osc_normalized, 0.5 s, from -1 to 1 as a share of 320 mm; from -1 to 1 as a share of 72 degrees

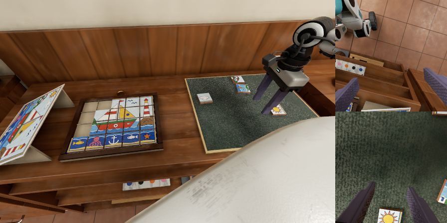R 284 -541 62, 0 0 -100, 89 -46 0, 63. L 279 359 284, 0 0 -100, 0 100 0, 128. Base. Head -30 50. Camera 137 -38 466, 56 -32 -77, -50 -87 0

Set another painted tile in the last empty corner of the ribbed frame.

[-0.100, -0.239, -0.049, 0.009, -0.002, -0.012, 0.02, 0.000, 0.000, 0.000, 0.000, 0.000, 0.000, -1.00, 0.000, 0.000, 0.000, 0.000, 0.000]
